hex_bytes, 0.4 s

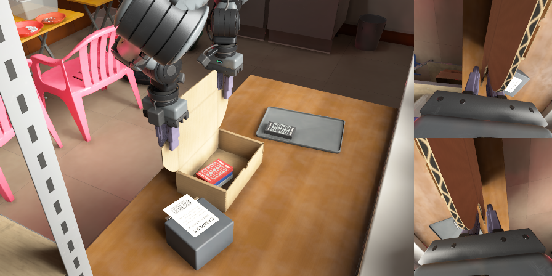R 43 572 990, -1 100 -1, -86 0 51, 20. L -97 572 751, 1 100 2, 86 0 -51, 20. Base. Camera 761, 0 60 80, 100 1 0

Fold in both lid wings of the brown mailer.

8047FE803802802800F95800800800800800800FF4800800800
